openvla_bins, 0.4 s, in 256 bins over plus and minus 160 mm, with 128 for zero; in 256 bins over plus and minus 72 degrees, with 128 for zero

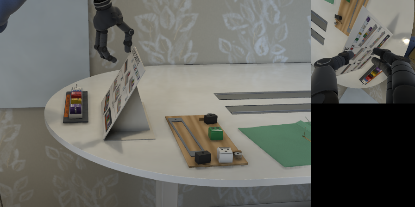R -134 -187 1677, 25 82 51, -75 50 -43, 52, tips 0 -38 176, 15 36 178, -15 36 178. Base. Camera 1728, 2 -95 -32

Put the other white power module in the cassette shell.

201 120 71 117 114 112 87 128 128 128 128 128 128 128 128 128 128 128 128
